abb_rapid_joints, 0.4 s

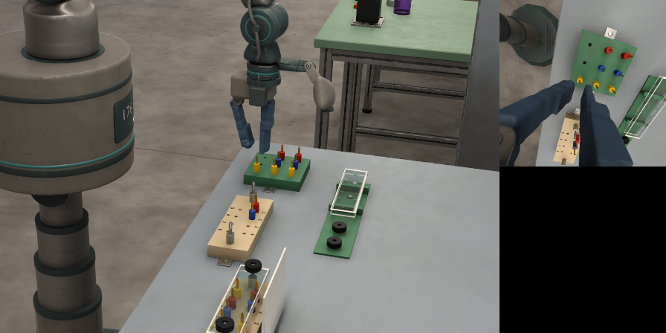R joints 15 40 121 -2 18 84, 469 -121 84, 1 -1 -100, 99 -14 1, 16. Torso joints 313. Camera 601 -1638 752, -9 90 -43, 99 11 3
MoveAbsJ [15.3,40.0,121.1,-1.5,18.3,84.5], vmax, fine, tool0;
g_MoveTo 15.6;
Set_torso [313.3];

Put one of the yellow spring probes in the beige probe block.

MoveAbsJ [14.6,41.0,121.2,-0.3,17.3,84.0], vmax, fine, tool0;
